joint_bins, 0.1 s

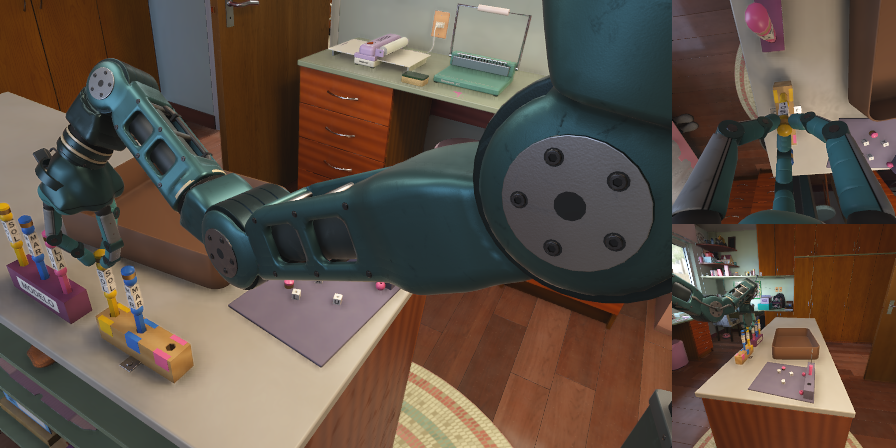R joints 28 50 65 36 -96 124, 609 -202 166, 0 0 -100, -78 -63 0, 12, tips 0 -14 152, 13 7 153, -12 7 152. Torso joints 672. Base. Camera 158 244 614, 20 -80 -56, -96 -28 6

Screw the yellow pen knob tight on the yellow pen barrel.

124 122 141 104 139 165 0 128 128 128 128 128 128 128 128 128 128 128 128 128
